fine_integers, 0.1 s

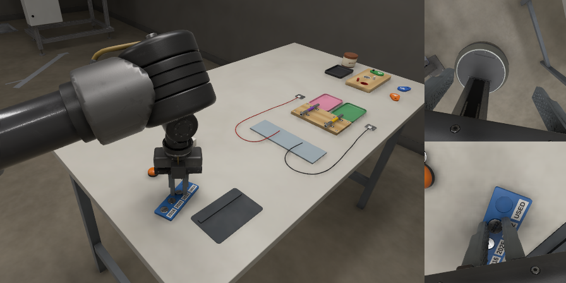R 392 -621 19, 0 0 -100, 0 -100 0, 19. L 383 -52 318, 0 0 -100, 0 -100 0, 110. Camera -176 -626 581, 81 -10 -58, -9 -99 5
39247,-62107,1900,31412,-2,0,1932,38309,-5220,31772,-31414,-7,7,11000

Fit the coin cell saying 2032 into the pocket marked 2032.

39229,-62152,1783,31436,5,-2,1666,38310,-5236,31762,-31413,-7,7,11000
